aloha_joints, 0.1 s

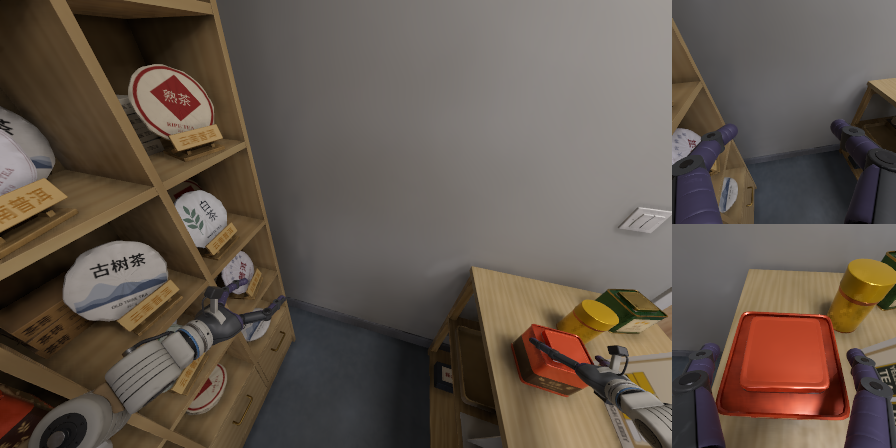R joints -18 30 30 78 -24 -12 122, 364 -624 994, 78 -25 -58, -31 -95 0, 126, tips 0 -75 146, 0 74 147. L joints -7 38 -26 132 -2 -38 123, 418 178 1184, 84 -41 -35, -44 -90 0, 96, tips 0 56 146, 0 -56 147. Torso joints 752. Base. Head 0 38. Camera 99 -1 1635, 79 0 -62, 0 -100 0
[-0.123, 0.671, -0.462, 2.297, -0.036, -0.657, 2.143, 0.76, 0.000, 0.056, 0.146, 0.000, -0.056, 0.147, -0.320, 0.517, 0.520, 1.361, -0.418, -0.205, 2.126, 1.00, 0.000, -0.075, 0.146, 0.000, 0.074, 0.147, 0.752, 0.000, 0.000, 0.000, 0.001, 0.662]

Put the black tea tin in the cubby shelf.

[-0.124, 0.671, -0.461, 2.299, -0.035, -0.656, 2.141, 0.76, 0.000, 0.056, 0.146, 0.000, -0.057, 0.147, -0.285, 0.512, 0.494, 1.282, -0.397, -0.165, 2.088, 1.00, 0.000, -0.075, 0.146, 0.000, 0.073, 0.147, 0.752, 0.000, 0.000, 0.000, 0.001, 0.662]
